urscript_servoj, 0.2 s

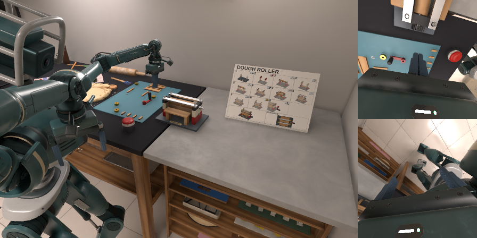R joints 152 40 -104 140 -37 77 -36, 199 -120 1133, 0 -1 -100, -84 -54 1, 110. L joints 99 87 -82 90 -84 110 -24, 364 522 1070, -5 -9 -99, -49 -87 10, 1. Torso joints 403. Base. Camera 469 -648 1573, 2 85 -52, 100 -2 0
servoj([2.6554, 0.6981, -1.8203, 2.4404, -0.6534, 1.3372, -0.6238]) # right
rq_move(0) # right
servoj([1.7332, 1.5119, -1.4277, 1.5692, -1.4643, 1.9162, -0.4247]) # left
rq_move(253) # left
set_torso([0.403])
set_base([0.000, 0.000, 0.0000])

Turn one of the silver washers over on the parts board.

servoj([1.7123, 1.6397, -1.4138, 1.6535, -1.4088, 1.9455, -0.4498]) # left
rq_move(252) # left
set_base([0.000, 0.000, 0.0001])
